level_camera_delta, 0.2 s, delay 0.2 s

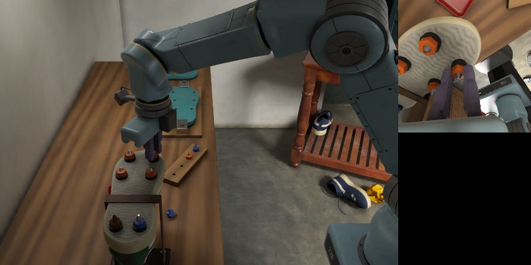R -84 474 657, 0 100 0, 47 0 88, 15. Camera 681, 0 55 83, 100 -1 0

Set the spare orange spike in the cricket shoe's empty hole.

R500501500500502500510
